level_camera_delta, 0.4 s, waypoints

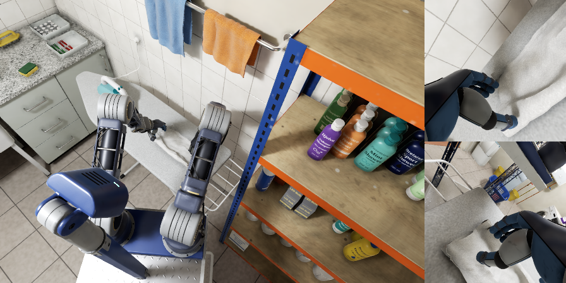R -5 1139 676, 0 100 0, -60 0 -80, 37, tips 12 14 105, 18 64 105, 3 65 105, -11 64 102. L -221 1172 800, 0 100 0, -62 0 -78, 57, tips 13 -5 104, 18 -74 105, 3 -74 105, -11 -74 102. Camera 2106, 5 84 54, 100 -6 0

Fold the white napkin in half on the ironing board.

R500500500500500500501t500500500i500500500m500501500r500500500 L494532491500500500501t500501500i500500500m500500500r500500500
